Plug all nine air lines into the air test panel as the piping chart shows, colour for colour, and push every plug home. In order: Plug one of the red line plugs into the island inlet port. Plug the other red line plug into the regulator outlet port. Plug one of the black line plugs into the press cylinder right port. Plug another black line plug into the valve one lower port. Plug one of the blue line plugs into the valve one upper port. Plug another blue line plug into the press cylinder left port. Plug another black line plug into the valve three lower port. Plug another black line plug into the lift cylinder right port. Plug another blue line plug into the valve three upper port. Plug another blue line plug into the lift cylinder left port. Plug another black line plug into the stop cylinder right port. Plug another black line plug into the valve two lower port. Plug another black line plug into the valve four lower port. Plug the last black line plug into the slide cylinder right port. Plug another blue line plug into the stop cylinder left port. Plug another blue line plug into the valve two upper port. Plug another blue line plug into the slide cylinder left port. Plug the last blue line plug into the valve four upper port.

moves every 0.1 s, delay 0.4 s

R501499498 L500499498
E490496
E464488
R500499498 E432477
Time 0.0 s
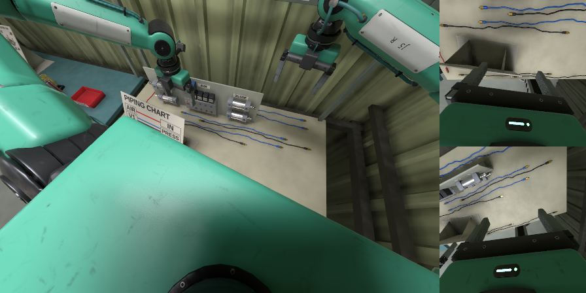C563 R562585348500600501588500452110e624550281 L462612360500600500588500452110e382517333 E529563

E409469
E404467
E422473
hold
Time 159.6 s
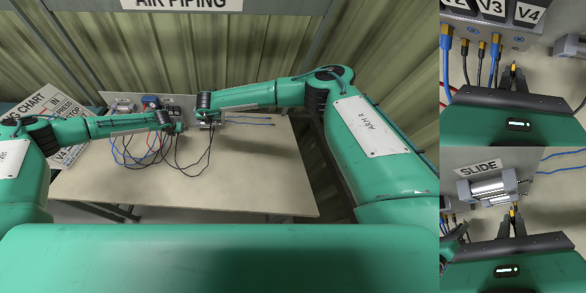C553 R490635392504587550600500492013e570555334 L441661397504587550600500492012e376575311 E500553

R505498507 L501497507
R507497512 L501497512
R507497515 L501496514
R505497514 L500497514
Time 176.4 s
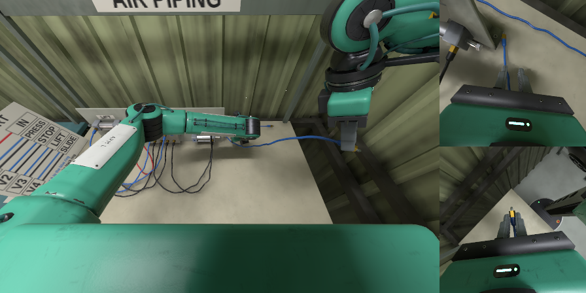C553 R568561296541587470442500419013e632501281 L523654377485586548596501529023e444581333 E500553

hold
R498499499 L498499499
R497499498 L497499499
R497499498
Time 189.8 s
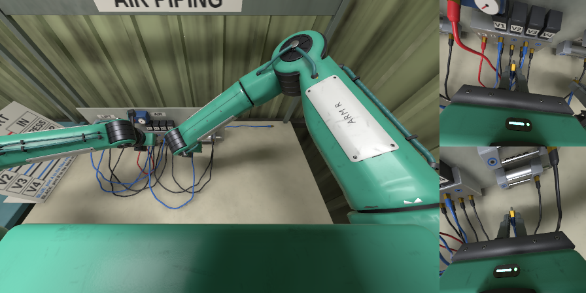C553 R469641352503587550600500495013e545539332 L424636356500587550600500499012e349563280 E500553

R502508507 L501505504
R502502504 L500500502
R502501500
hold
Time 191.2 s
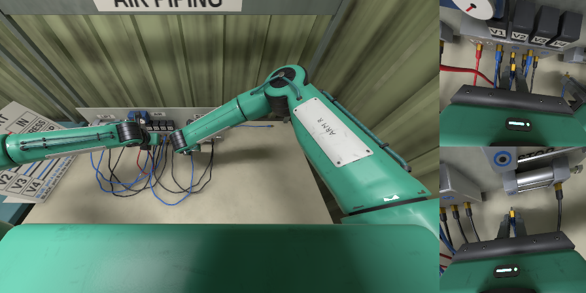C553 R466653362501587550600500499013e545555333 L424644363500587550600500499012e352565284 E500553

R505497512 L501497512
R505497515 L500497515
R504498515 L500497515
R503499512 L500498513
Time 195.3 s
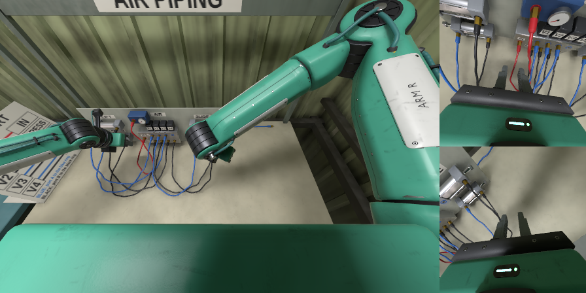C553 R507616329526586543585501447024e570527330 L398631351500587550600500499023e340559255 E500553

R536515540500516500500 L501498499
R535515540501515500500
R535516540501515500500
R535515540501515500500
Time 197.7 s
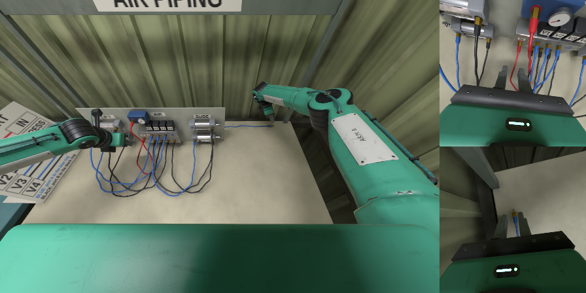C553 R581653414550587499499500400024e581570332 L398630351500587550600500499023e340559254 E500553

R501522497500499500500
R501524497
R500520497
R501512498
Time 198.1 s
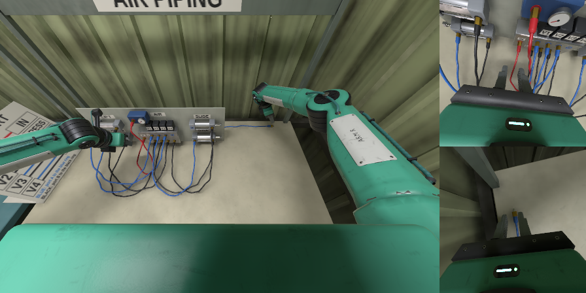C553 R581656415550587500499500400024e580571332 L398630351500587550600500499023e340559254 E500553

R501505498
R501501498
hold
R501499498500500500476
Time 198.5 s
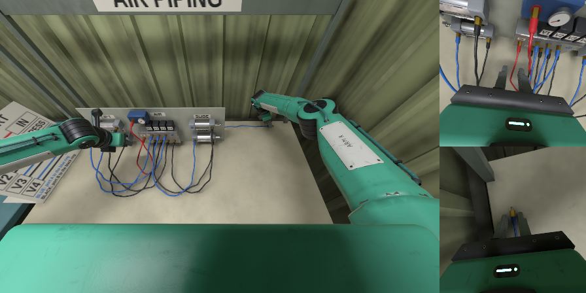C553 R581665414550587500500500400024e576578332 L398630351500587550600500499023e340559254 E500553

hold
hold
hold
R501498498
R501493498
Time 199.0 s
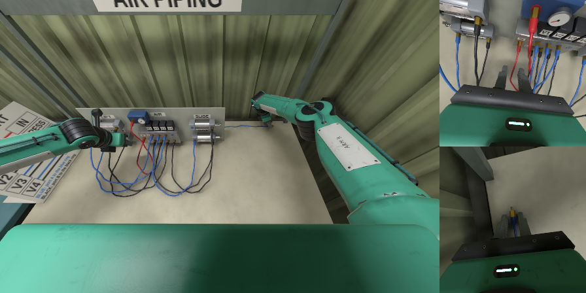C553 R581666414550587500500500400023e575580331 L398630351500587550600500499023e340559254 E500553

R501487498
R500477498
R500472498
R501477498
R501488498
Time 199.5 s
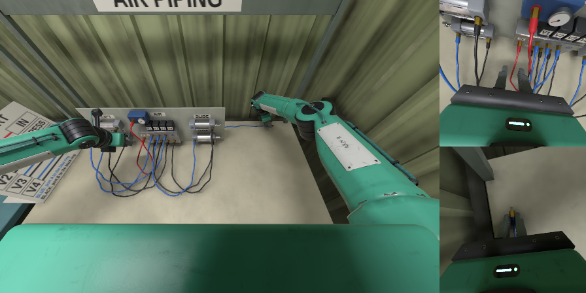C553 R581665414550587500500500400013e576579331 L398630351500587550600500499023e340559254 E500553

R501495499
hold
hold
hold
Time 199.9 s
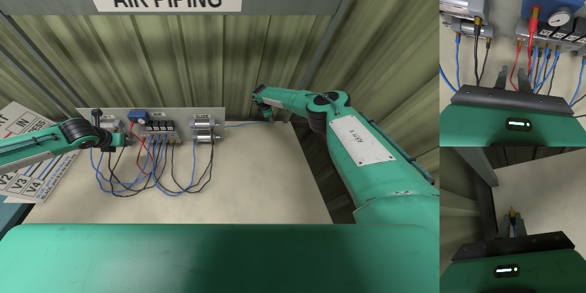C553 R581655414550587500500500400013e581570332 L398630351500587550600500499023e340559254 E500553

hold
hold
R501499498
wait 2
R502493493500501500500 L507498498
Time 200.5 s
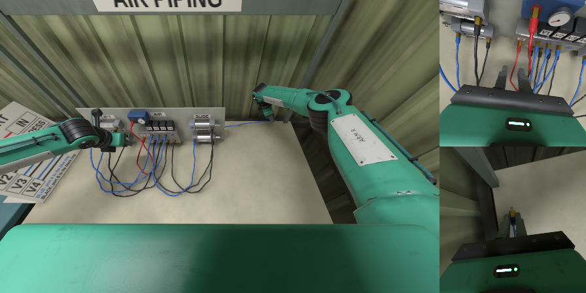C553 R581655414550587500500500400013e581570332 L398630351500587550600500499023e340559254 E500553

R503485486500502500500 L513496497
R504475479500504500500 L522494495
R504468472500505501500 L529493494
R504463468500506501500 L535492493
R504461465499507500500e528465490 L536492494e507499530
R504460465499507500500 L536493495
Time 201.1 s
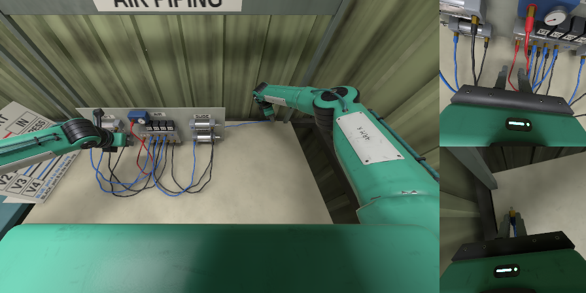C553 R581652412550586499499500400013e586567332 L401630350500587550600500499023e341559255 E500553

R504460466499507500500 L536494496
R504460466499507500500 L537495497
R504460465499507500500 L538495498
R504460464499507500500 L538496498e520500540
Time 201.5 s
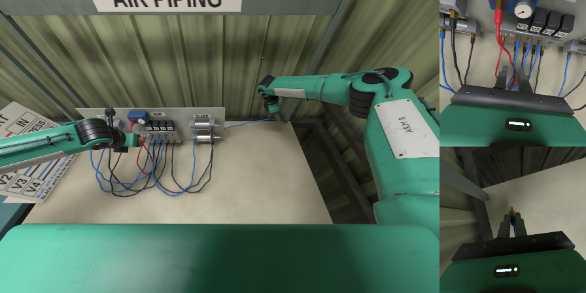C553 R582637399550587496491501400013e600552328 L414627348500587550600500500023e342559264 E500553

R504461463499506500500 L538496498
R504465461499506500500 L537496498
R504470459499507500500 L536497498
R504472455499507500500e521484479 L537496499
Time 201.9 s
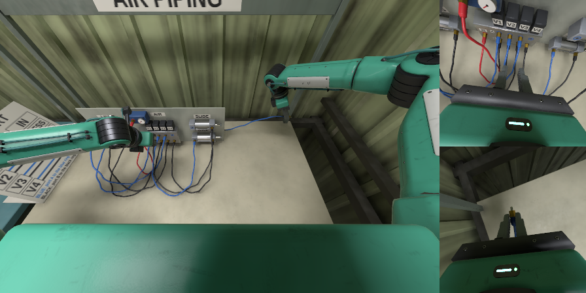C553 R584620385549587491481501402013e611539321 L430625347500587550600500500023e348560279 E500553

R504474453499507500500e521484477 L538496499
R504475453499507500500 L537496498e530500534
R504475452499507500500 L537496498e531501532
R503476453499506500500 L536496499e533502530
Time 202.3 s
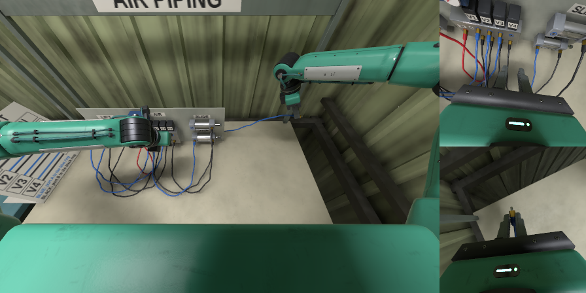C553 R585605366548586486471501404013e624529309 L448624347500587550600500500023e360561298 E500553

R503476453499506500500 L537497499e534501529
R503476453499507500500 L536497499
R503475453500507500500 L536497499
R503475452499507500500 L536499501
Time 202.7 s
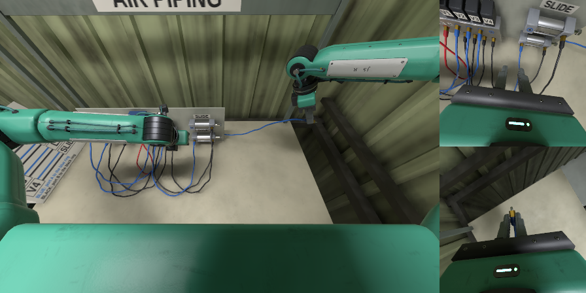C553 R587595349547586482464501407013e631524301 L462623347500587550600500500023e370561309 E500553

R503475452499507500500e515494473 L535500503e536502520
R503475453499507500500e511485470 L534503507
R502474453499507500500e511486469 L534505509
R501474453499506500500e513493470 L533507510
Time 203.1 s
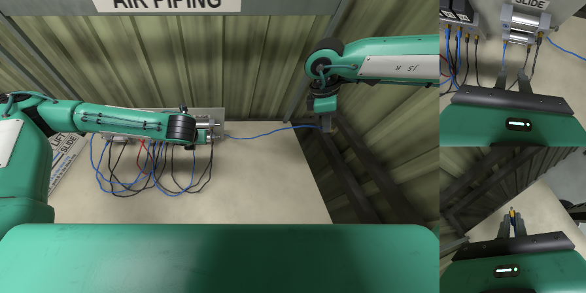C553 R588586329545587479456501410013e639522289 L478622347500587550600500500023e385562321 E500553

R502475452499506500500e512496470 L533507511
R502477455499507500500e509492469 L533507511
R501481459499506500500e506489469 L533508511
R499491471499505500500e505495480 L531510512500498500500
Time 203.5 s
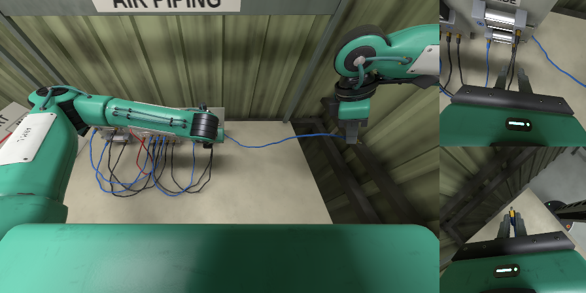C553 R589575310543587474447501415013e645517276 L493623350500587550600500500023e401564329 E500553

R498501483e503503494 L528512514500495500500
R497509495499502500500 L523518517500491500500
R497511502 L519524519501486500500
R497507502 L516527520501483499500
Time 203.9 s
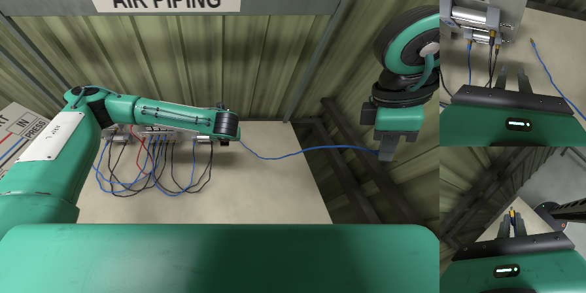C553 R590567291540587471440500420013e649515262 L507627355500587550600500500023e415567333 E500553

L514529520500482499500
R499499498 L510530518500481500500
L506530515501482500500e531518495
L502527512501485499500
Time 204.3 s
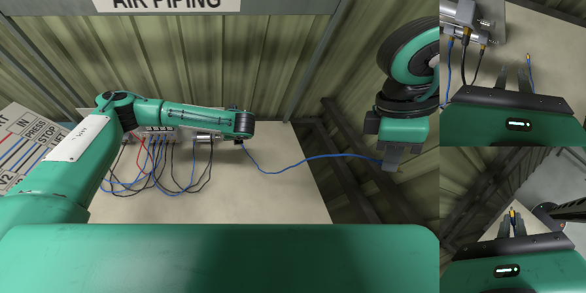C553 R590569288539586468437500422013e650516261 L518635363493587549599501513023e430572334 E500553

L499520508501489499500
L498512503500494500500
L499504500500498500500
hold
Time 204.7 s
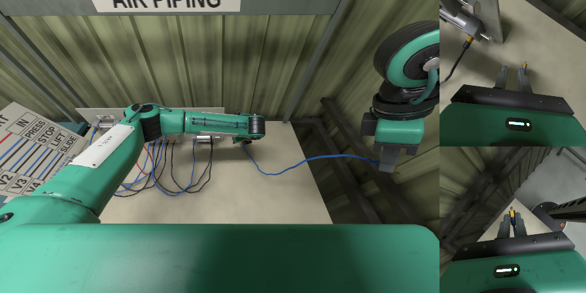C553 R590570288539587468438500422013e650516262 L523648371479587546592501540023e444581333 E500553

hold
hold
hold
R498499499
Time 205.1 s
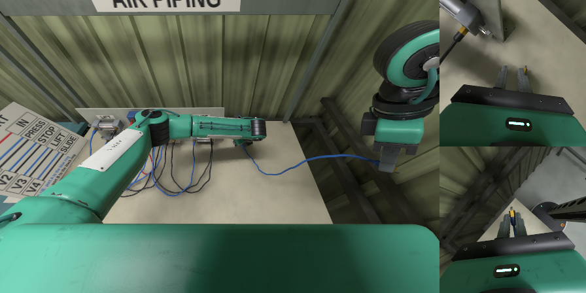C553 R590570288539586468438500422013e650516262 L523654373475587543587501549023e448585331 E500553

hold
R497499499 L497499499
R496499499
R496499499 L497499499
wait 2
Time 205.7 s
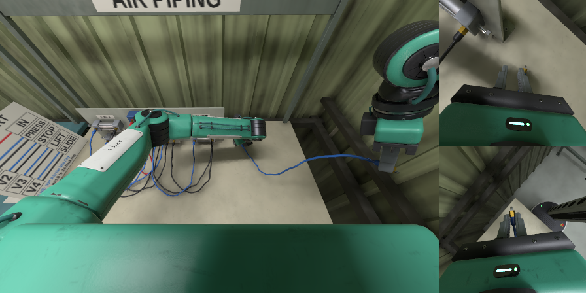C553 R590570288539587468438500422013e650516262 L523654373475587543587500549023e448585331 E500553

hold
L505504502500502500500
L511510505500504500500
L517516507500506500500
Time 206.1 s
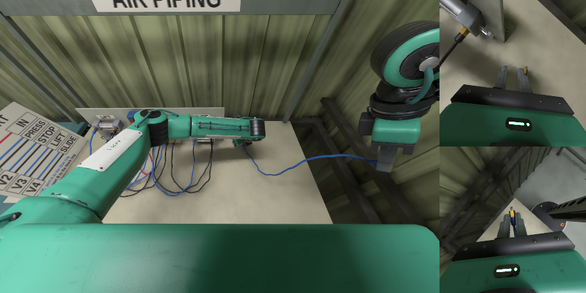C553 R589570288539586468438500422013e649515263 L523654373475587543587500549023e447585331 E500553

L521519508501507499500
L516519506501506499500
L509516503
L502511501500502500500e508504497
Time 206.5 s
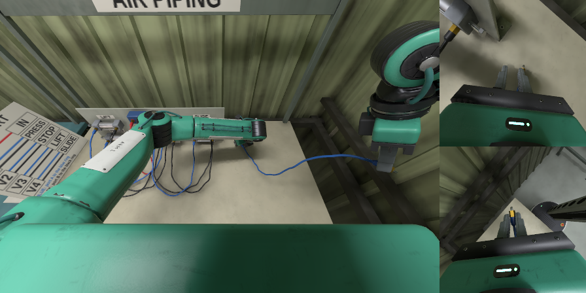C553 R589570288539587468438500422013e649515263 L526657375477587544589501546023e450586331 E500553

L500506499e506500499
hold
L499500499
L499499499500500500476
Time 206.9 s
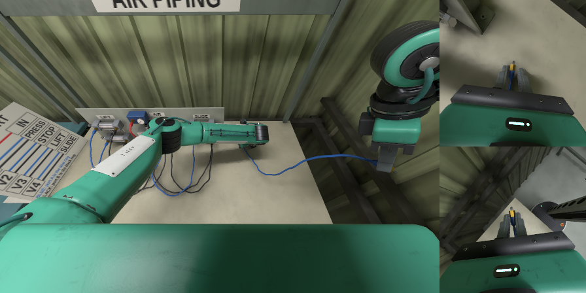C553 R589570288539587468438500422013e649515263 L532665377480587546592500540023e456591328 E500553

hold
hold
hold
hold
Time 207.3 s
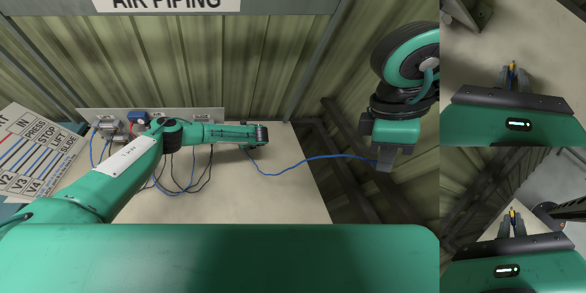C553 R589570288539587468438500422013e649515263 L532667378480587546592500539023e457591328 E500553

L499494498
L499487497500501500500
L500476492500505500500
L501467487500510500500
L503464484500512500500
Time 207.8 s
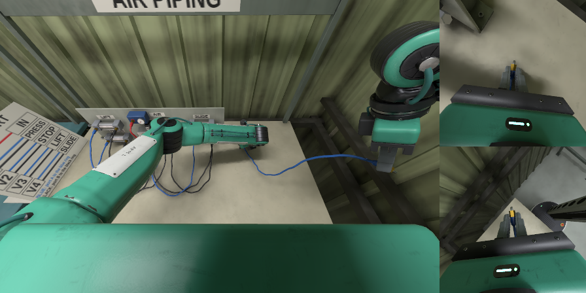C553 R589570288539587468438500422013e649515263 L532666378480587546592501539011e457590328 E500553

L503466484500512500500e486481507
L502477488500508500500e492485505
L500490494500504500500
L500497498
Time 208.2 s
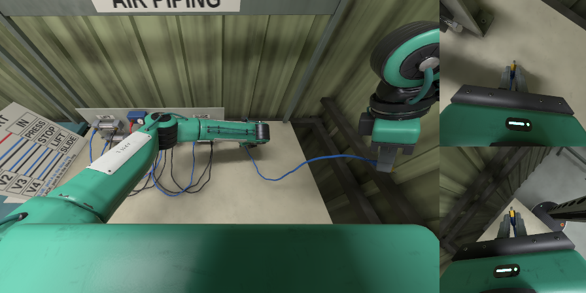C553 R589570288539587468438500422013e649515263 L533658375484587547595500532011e453586330 E500553

hold
hold
hold
hold
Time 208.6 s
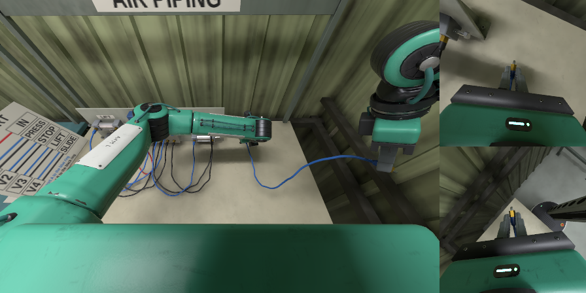C553 R589570288539587468438500422013e649515263 L534648370490586549598500519011e449580333 E500553

R494501501501497500500 L496494497
R487504505502493500500 L493489495
R478508510503489501500 L488481493500501500500
R471511514503485502500e477480529 L483475491500502500500
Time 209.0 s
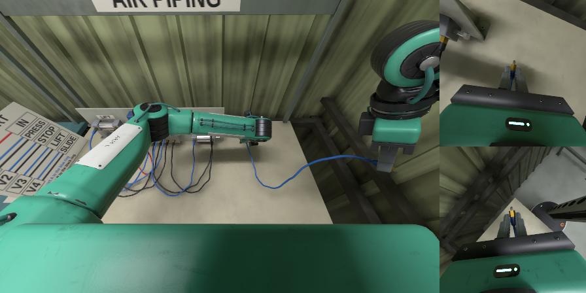C553 R589570288539587468438500422013e649515263 L534648370490587549598500519011e449580333 E500553

R466512516503482502500 L481470490500502500500
R464513517504481502500 L480470489500502500500
R464514518504481503500 L479474488e479483503
R465514518504481503500 L476478488500501500500
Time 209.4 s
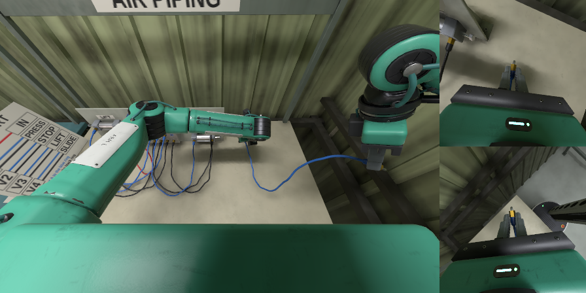C553 R584572291541587474445501416013e645511268 L531643369490586549598500519011e445578333 E500553

R464514518505481503500e467491532 L472485487500502500500
R463514518505481503500e466493531 L467492486499502500500
R462513518504481502500e466497530 L465496485
R463513518504482502500e468501528 L465497485500501500500
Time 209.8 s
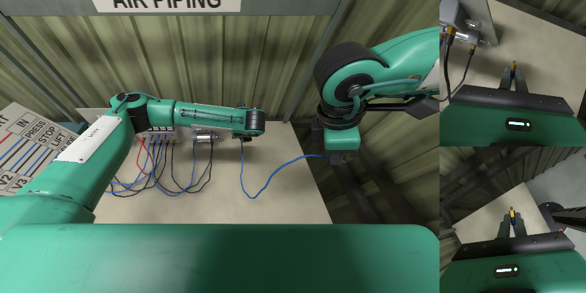C553 R570578299544589490470504405013e632503283 L524632364492586550599500516011e436571335 E500553

R464514518504481503500e469503525 L465497485500502501500
R464514517504481503500 L466496485500502501500
R463513517504481503500 L466496486500502500500
R462513518504481502500 L465496486500502500500
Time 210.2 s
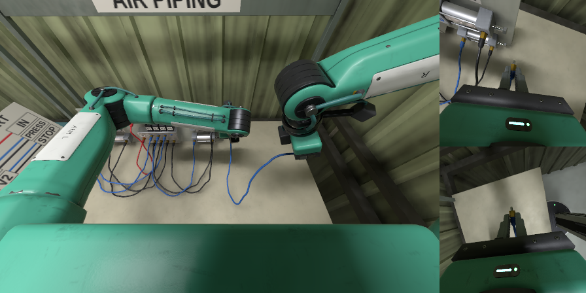C553 R555585307542590508498509400013e617500297 L511628359494587550599500513011e422568334 E500553

R463513518505481502500 L465497485
R463513517505481503500e474508517 L466497485500501500500e466494486
R463514517504480503500e473509515 L466497485500502500500
R464513517504481502500 L467496486
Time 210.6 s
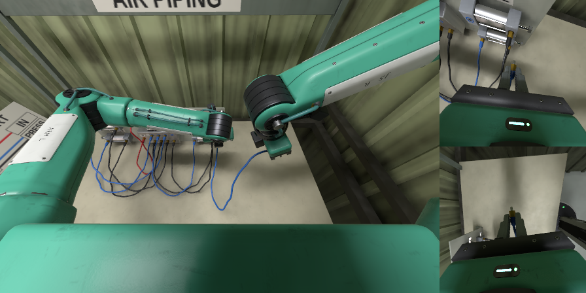C553 R539591315535591523525515404013e604501308 L496626353495586550600500510011e407567330 E500553

R464513517504481502500 L467497485499502501500
R464513517504481503500 L467497486
R464513516504481503500 L467497487500502500500
R463513516504481502500e480513511 L467498489500502500500e465494472
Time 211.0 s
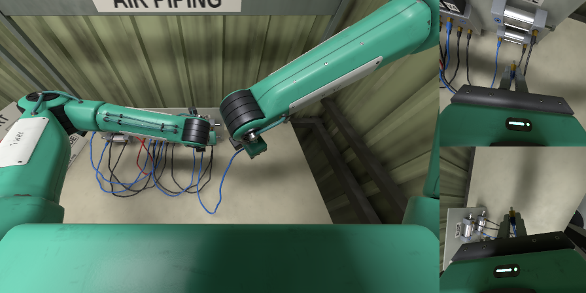C553 R523597323523590537551521417013e591505315 L481625347497586551600500507011e391565324 E500553

R463513517504481502500e481512510 L469502496500502500500e469495473
R464513517504481503500 L472506504e472498474
R465513518504481503500 L474510513500501500500
R466514520504481502500 L475513519500502500500
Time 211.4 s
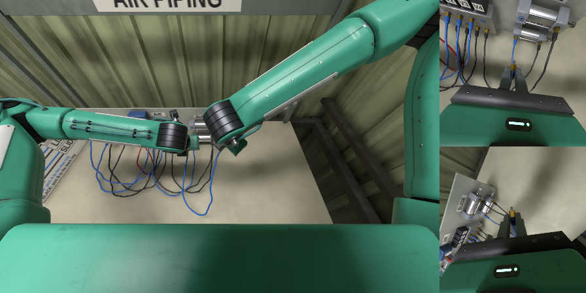C553 R507603331509588547572527436013e582510321 L467624342498587550600500504011e376564314 E500553

R467513520504481502500 L476514521
R467513521504481503500 L476514521500501500500
R467513521504482503500e489517507 L481514519500501500500
R469515522504484502500e485515506 L485514518
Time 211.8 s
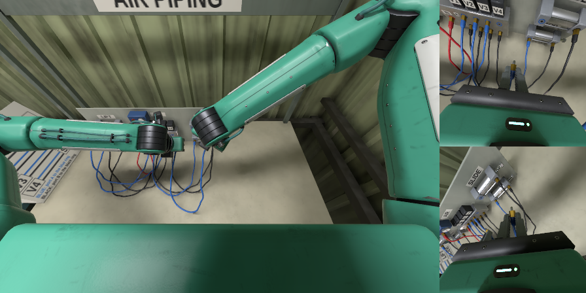C553 R491609338492585552586532460013e574516326 L454627343499587550600500502011e364563303 E500553

R474517522503489502500 L491514516
R479519522502493501500 L496515514
R489520522 L500514513e505503507
R497519519500499501500 L501512511
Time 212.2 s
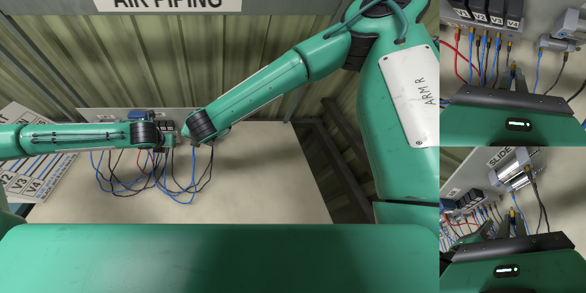C553 R476616347475582552592536487013e569523329 L443634353500587550600500500011e358564295 E500553

R501514513 L502508507
R502509508 L502505504
R502504503 L501502501
hold
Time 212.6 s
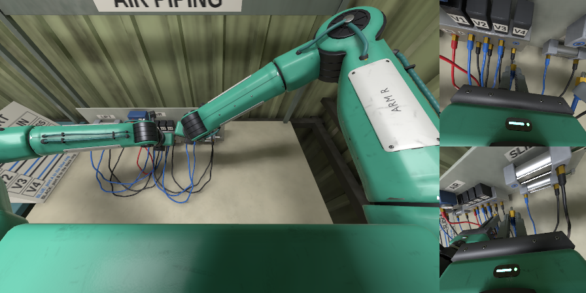C553 R466624357469580551593537499013e563531331 L441640359500587550600500500011e359566296 E500553

hold
hold
hold
hold
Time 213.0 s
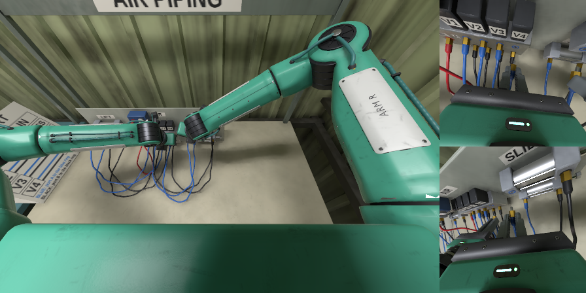C553 R466629361468580550593538499013e562535332 L441644362500587550600500500011e360567297 E500553

R502498499 L502499499
R503498499 L503498499
R503499499 L503498499
hold
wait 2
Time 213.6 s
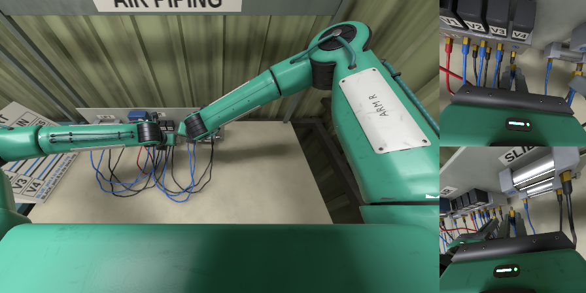C553 R466629361468580550593538499013e563535332 L441644362500587550600500500011e361567297 E500553

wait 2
R502498503 L500499503
R503498508 L499498508
R504499513 L499497513
R504499515 L499497515
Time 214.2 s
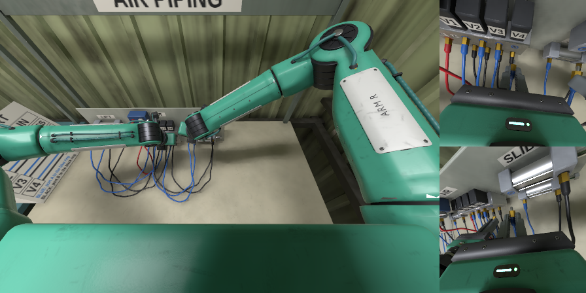C553 R467629361468580550593538499013e563535332 L441643362500587550600500500011e361567298 E500553

R503499515 L500498515
R503499513 L500499513
R502499511 L501499511
R501499511 L501499511501501500500
